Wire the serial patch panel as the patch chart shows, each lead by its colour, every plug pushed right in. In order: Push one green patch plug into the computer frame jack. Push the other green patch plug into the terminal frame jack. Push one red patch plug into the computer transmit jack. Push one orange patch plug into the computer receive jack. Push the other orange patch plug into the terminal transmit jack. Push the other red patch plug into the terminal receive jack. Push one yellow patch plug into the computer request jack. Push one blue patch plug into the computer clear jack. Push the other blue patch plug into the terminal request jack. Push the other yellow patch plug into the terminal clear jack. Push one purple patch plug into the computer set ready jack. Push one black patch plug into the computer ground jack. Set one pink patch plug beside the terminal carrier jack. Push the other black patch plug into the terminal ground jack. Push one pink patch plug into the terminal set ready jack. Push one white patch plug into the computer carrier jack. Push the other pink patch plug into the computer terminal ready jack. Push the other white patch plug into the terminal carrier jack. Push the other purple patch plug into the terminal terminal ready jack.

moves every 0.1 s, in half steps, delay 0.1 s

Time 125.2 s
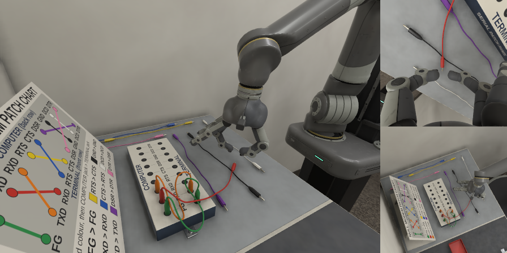C527 R535583369495600503409494540017t500479658i530625657m500519660r470625657e623472395

R493556485500498500500e486516445
R495560489500498500500e484518447
R498548496e488514466
R498530499
R500512500
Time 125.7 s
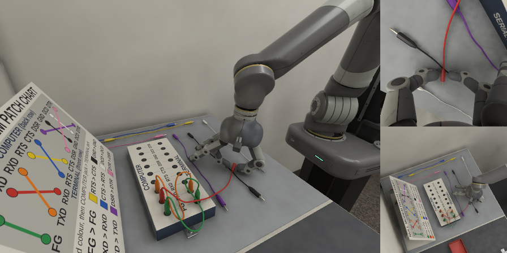C527 R534596366496600504408495539017t500479658i530625657m500519660r470625657e619476383

hold
Rt500505501m500495500
hold
Rm500495500
Rt500504500m500495500
